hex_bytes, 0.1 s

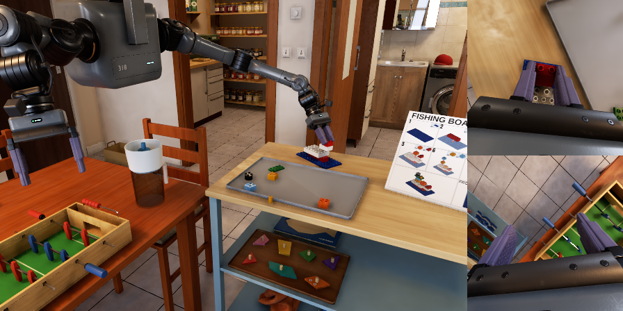R -372 283 614, 18 95 -25, -92 8 -38, 94. L 391 487 1335, 33 73 -59, -87 0 -48, 31. Base. Camera 591, -1 38 93, 100 2 0

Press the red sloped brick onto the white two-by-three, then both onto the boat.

800800800800800800000804803868800800800FF1800800800
